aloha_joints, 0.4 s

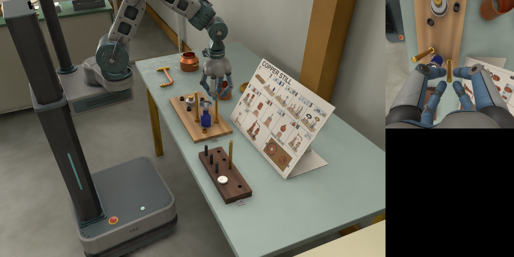R joints 80 -60 23 110 0 46 27, 438 -291 882, 1 0 -100, 68 -73 0, 28, tips 0 -23 157, 23 0 157, 0 23 157, -23 0 158. Torso joints 578. Base. Camera -124 -1236 1534, 34 72 -60, 89 -46 -4
[1.391, -1.041, 0.408, 1.927, -0.001, 0.800, 0.467, 0.17, 0.000, -0.023, 0.157, 0.023, 0.000, 0.157, 0.000, 0.023, 0.157, -0.023, 0.000, 0.158, 0.578, 0.000, 0.000, 0.000]

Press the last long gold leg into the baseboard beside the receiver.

[1.477, -0.977, 0.379, 1.814, -0.003, 0.944, 0.319, 0.17, 0.000, -0.023, 0.157, 0.023, 0.000, 0.157, 0.000, 0.023, 0.158, -0.023, 0.000, 0.157, 0.577, 0.000, 0.000, 0.000]
